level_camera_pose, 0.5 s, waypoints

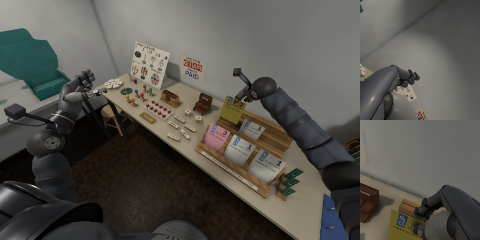R 278 424 519, -26 92 28, 64 -5 77, 0, tips 15 40 124, 24 53 125, 7 52 125, -10 40 61, -21 40 55. L -283 245 398, 74 -16 66, 68 13 -73, 96, tips 15 12 123, 21 -106 124, 4 -106 125, -13 -107 122, -28 -104 102. Camera 683, 0 74 68, 100 0 0
R570606380474592528564495577000t500500500i500500500m500500500r500500500l500500500 L429561350574484566568513427096t500500500i500500500m500500500r500500500l500500500

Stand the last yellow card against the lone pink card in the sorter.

R554594362461592510563518576000t501506498i499497499m499496498r500501498l500501499 L429561349
